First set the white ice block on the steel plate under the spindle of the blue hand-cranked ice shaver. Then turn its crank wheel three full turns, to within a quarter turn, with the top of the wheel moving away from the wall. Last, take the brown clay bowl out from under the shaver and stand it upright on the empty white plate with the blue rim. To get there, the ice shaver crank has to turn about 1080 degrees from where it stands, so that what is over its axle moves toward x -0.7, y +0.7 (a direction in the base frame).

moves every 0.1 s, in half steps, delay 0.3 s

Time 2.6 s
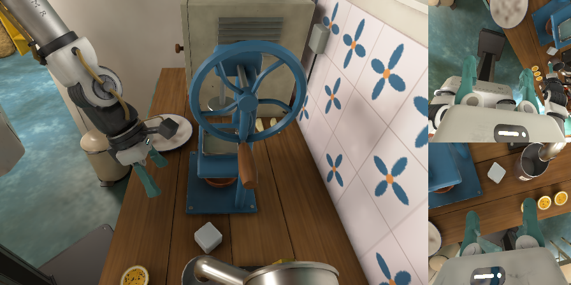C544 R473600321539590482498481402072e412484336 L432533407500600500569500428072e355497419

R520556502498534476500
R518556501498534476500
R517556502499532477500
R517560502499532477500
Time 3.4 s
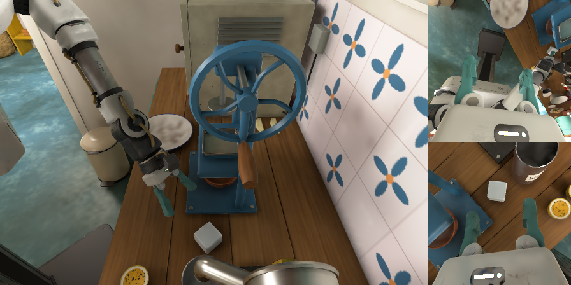C544 R482623323551575458448488416072e413523374 L432533407500600500569500428072e355497419

R510550501499526483500
R507534501500518489500
R503518500501510493500
hold
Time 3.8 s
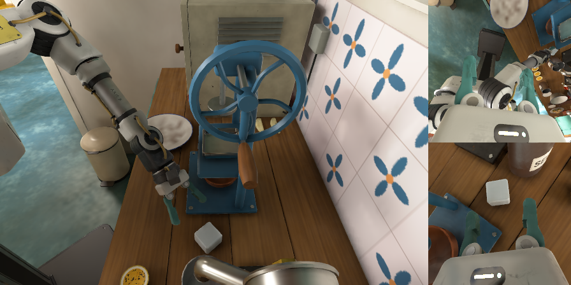C544 R486636323551567445429497430072e410545378 L432533407500600500569500428072e355497419

R497500500
hold
hold
hold
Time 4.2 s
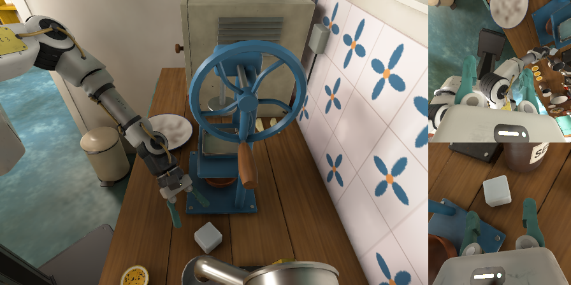C544 R487640323550564442424500435072e409553378 L432533407500600500569500428072e355497419

R499498499
R497496497
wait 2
R499500499
R505508494
R514516488
R521526481500498500500
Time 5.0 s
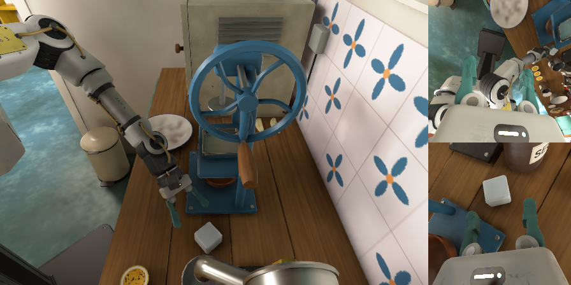C544 R487639323550565442424500435072e409552378 L432533407500600500569500428072e355497419

R523530475
R520528475
R513520480
R505510488
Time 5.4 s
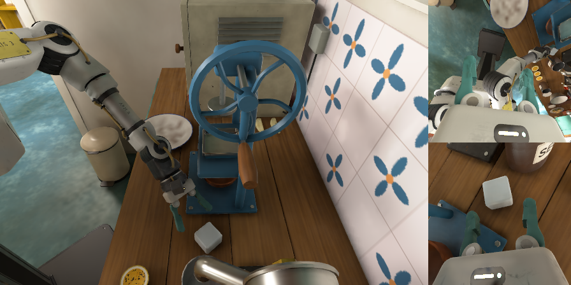C544 R489643321550564442425500434072e412556376 L432533407500600500569500428072e355497419

R501500496
hold
R497498500500500500460
R499498499500500500460
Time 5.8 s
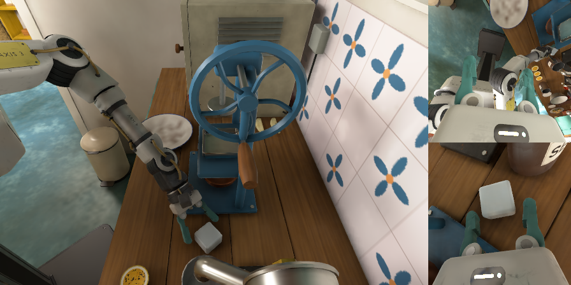C544 R493648317550565442425500434072e416561374 L432533407500600500569500428072e355497419

R500498500500500500460
hold
R499498499500500500460
R499498499499500499490
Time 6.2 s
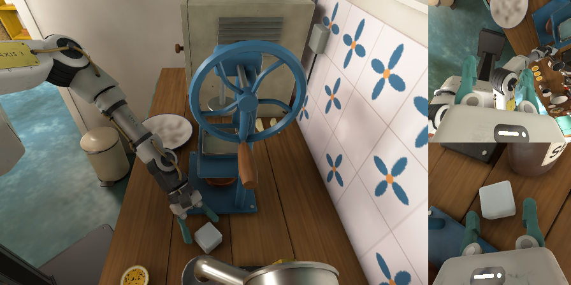C544 R493648317550565443425500434070e416561373 L432533407500600500569500428072e355497419

R497498500499500499490
R497498500500500500490
hold
hold
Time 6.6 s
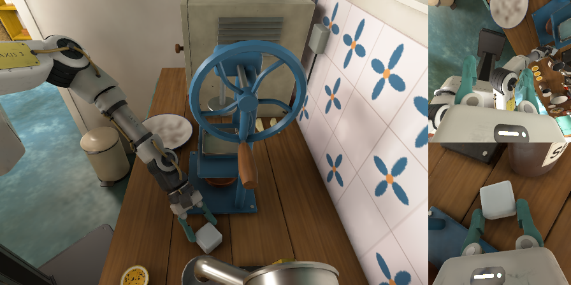C544 R493648317551564442425500434052e416561373 L432533407500600500569500428072e355497419

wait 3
R496488499
R487474499
R472454504500494500500
R455440507500488500500
